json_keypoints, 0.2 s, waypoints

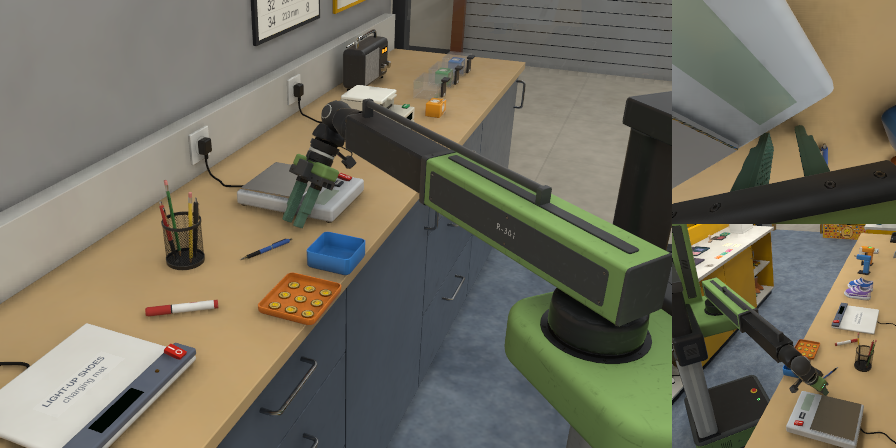R 297 -732 20, 49 18 -85, -34 94 0, 30. Camera 748 724 785, -32 -83 -46, -93 36 0
{"arm": {"points": [238.7, -753.9, 122.0, 306.0, -755.7, 19.5, 288.9, -708.7, 19.7]}}

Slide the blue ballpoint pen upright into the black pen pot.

{"arm": {"points": [230.6, -747.2, 137.0, 314.9, -742.8, 48.1, 297.6, -695.9, 48.0]}}
